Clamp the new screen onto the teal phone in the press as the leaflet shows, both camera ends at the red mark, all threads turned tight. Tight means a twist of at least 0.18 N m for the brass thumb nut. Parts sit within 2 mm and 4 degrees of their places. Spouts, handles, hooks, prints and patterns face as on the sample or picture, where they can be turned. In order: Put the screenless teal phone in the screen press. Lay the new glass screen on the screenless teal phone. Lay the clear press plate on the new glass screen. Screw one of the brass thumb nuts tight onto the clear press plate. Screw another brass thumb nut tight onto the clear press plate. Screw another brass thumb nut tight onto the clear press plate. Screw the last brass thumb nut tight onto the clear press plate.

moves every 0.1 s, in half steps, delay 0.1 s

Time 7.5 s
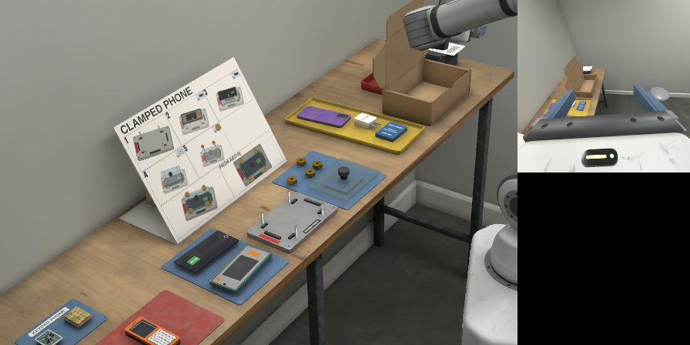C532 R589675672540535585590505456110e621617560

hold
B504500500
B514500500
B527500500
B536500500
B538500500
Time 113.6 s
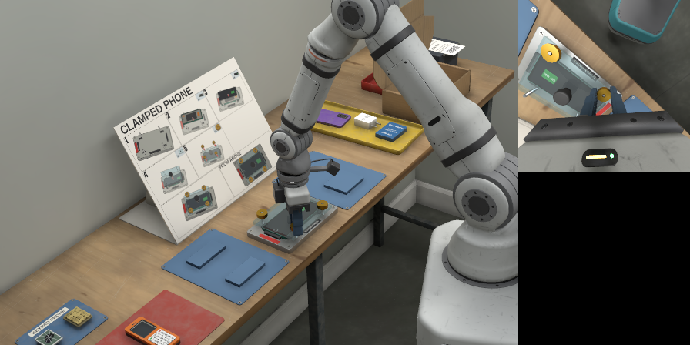C532 R501780644500600501516501401023e536640617

R498500502502626502500
R498500502500626500500
R498500502500626500500
R498500504500626500500
R498500504502628502500
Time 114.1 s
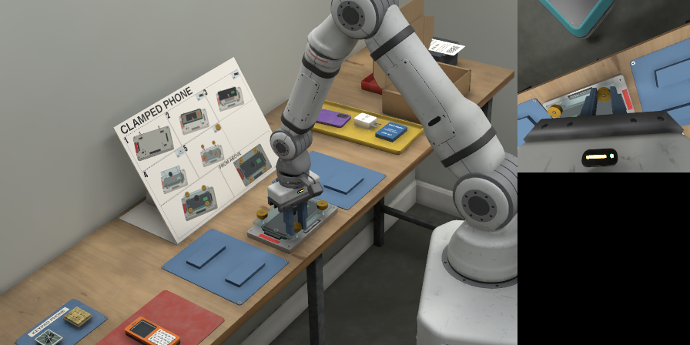C532 R501780644500600501413500451023e536640617

R498500504502628502500
R500500504502626500500
R500500504500626500500
R500500504500628502500
R500500504500628500500
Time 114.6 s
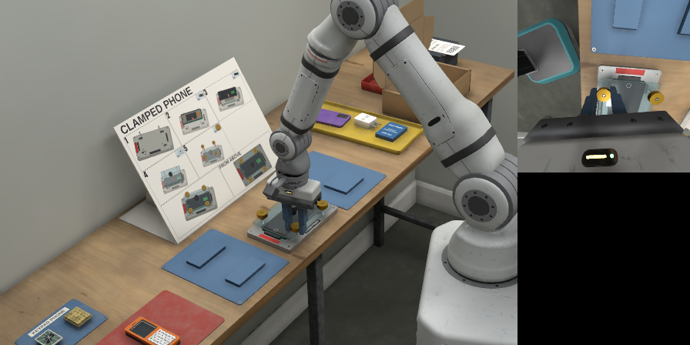C532 R501780644500600501418499557023e536640617

R500500504502626500500
R502500502502626500500
R502500502502622500500
R502500502502604500500
R502500502502576500511
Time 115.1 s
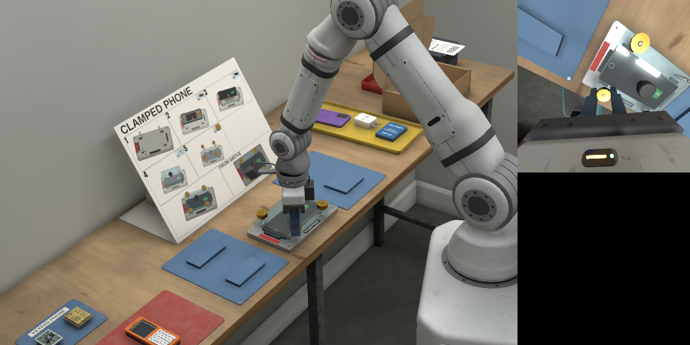C532 R501780644500600501512499599023e536640617

R502500502502520500500
R502500502502464500500
R500498500500416500500
R500498500500390500500
R500500500500380500500
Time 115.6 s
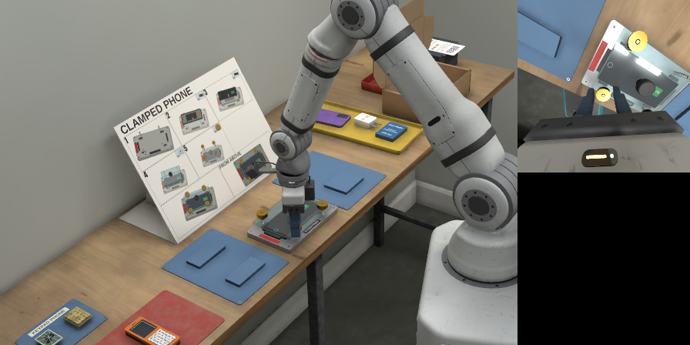C532 R501780644500600501495499600034e536640617

R500500500500378500500
R500500500500378500500
R500500500500378500500
R500500500500378500500
R500500500500378500500
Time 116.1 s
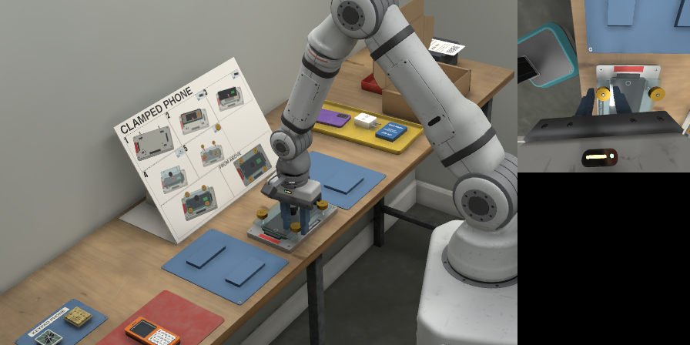C532 R501780644499600501415499553034e536640617

R500498500500378500500
R500498500500378498500
R500500500500376500500
R500500500500376500500
R502500500500378500500
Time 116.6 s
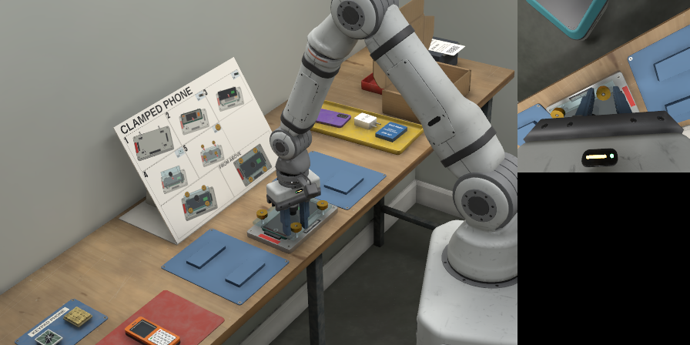C532 R501780644500600501413500450034e536640617

R500500500502382500482
R500500500500400500500
R500500500500426500500
R500498502500480500500
R500500502500532500500
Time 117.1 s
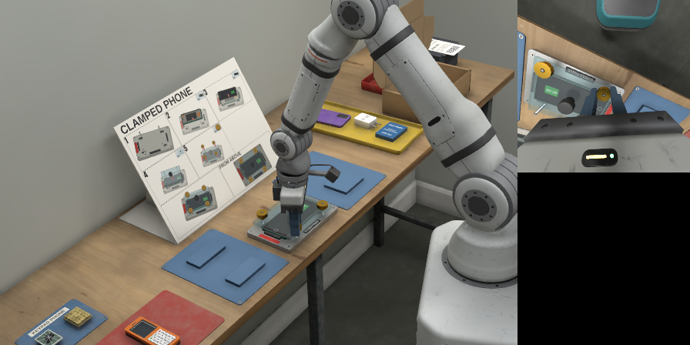C532 R501780644499600501487501401024e536640617

R500500502502574500500
R500500502500598500490
R500500502500610500500
R500500502500612500500
R500500502500612500500
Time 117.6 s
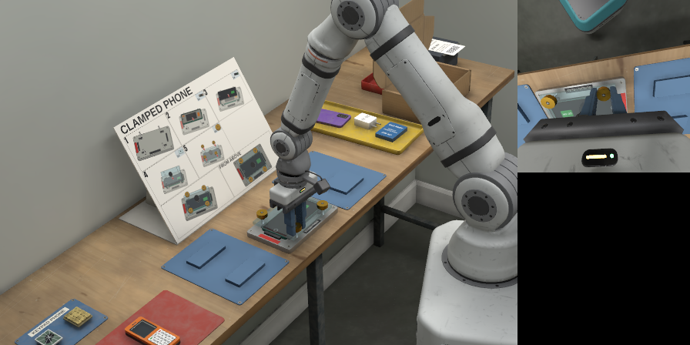C532 R501780644499600501433500426023e536640617

R500500502500610500500
R500500502500606500500
R500500502500600500500
R500500502500586500500
R500498502500572500500
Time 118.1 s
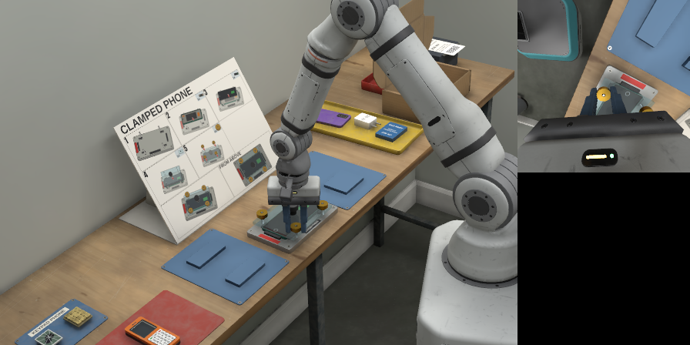C532 R501780644500600501402500518023e536640617

R500500502500556500500
R500500502500542500500
R500500502500524500500
hold
hold
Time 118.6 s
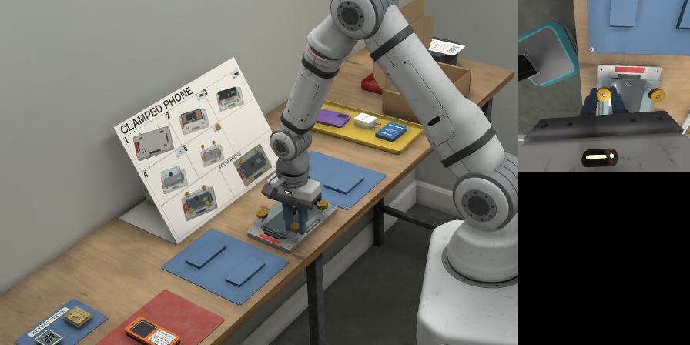C532 R501780644500600501414500552023e536640617

R500500502502506500500
R500500502502512500500
R500500502500514500500
R500500502500514502500
hold
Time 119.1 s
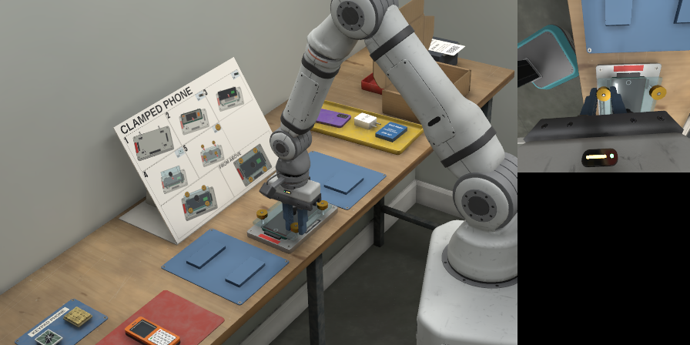C532 R501780644500600501418499557023e536640617

hold
R500498502502502500515
hold
hold
R500496500500502500500
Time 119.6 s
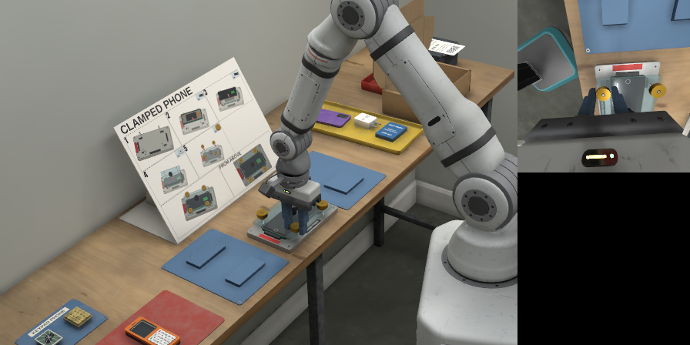C532 R501780644500600501419499559033e536640617

R500488504
R501476512500498500500
R503462528500492500500
R504454545500482500500
R503458571500464500500
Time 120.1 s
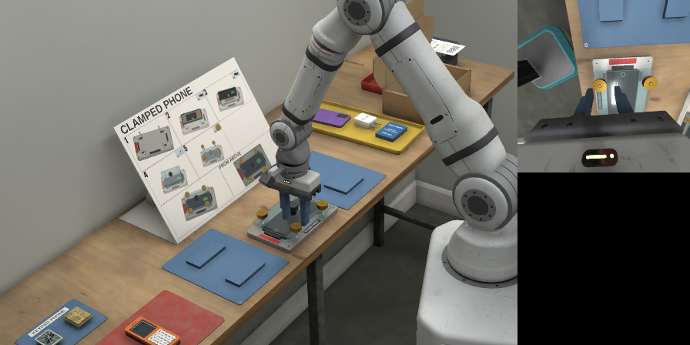C532 R501774648500600501418499557038e539638617

R505470593500448500500
R506486607498436500500
R508496609498428500500
R508500609500422500500
R508500609502416500500
